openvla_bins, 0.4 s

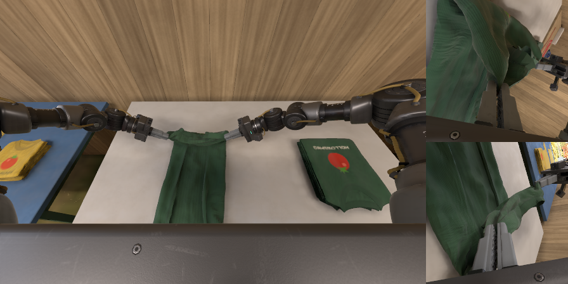R 67 -23 649, -87 32 37, -49 -60 -63, 4. L -218 -26 653, 87 31 38, 49 -60 -63, 4. Base. Head 0 55. Camera 660, 0 -57 -82

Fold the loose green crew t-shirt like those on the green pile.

125 179 101 144 126 113 13 125 179 101 143 131 144 0 128 128 128 128 128
